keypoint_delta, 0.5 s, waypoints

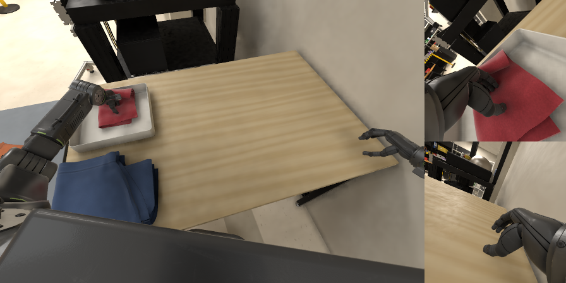R 502 501 297, -40 86 32, -7 -37 93, 37, tips 13 15 105, 17 64 106, 4 64 106, -11 64 102, -23 66 92. L -413 573 527, 0 100 0, 27 0 -96, 36, tips 13 -16 104, 18 -65 105, 3 -65 106, -10 -65 102, -23 -66 91. Base. Head 8 58. Camera 603, 0 85 53, 100 0 0

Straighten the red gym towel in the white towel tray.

R500500500500501496499498504t500500500i500500500m500500500r500500500l500500500 L504502484498499504501499496t500495500i500502500m500502499r500505500l500504500 B500500500 E501500
